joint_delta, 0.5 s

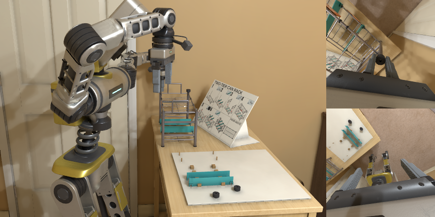R joints 147 30 -105 99 -40 98 -114, 327 -103 476, 0 0 -100, 0 -100 0, 110. L joints 81 114 -87 45 -84 89 162, 30 777 216, 1 0 -100, -78 62 -1, 26. Torso joints 455. Base. Camera 657 -1126 742, -29 91 -31, 95 31 1

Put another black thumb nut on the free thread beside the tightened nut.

R500496500497501500501500 L502478493456503499477474 B500500500
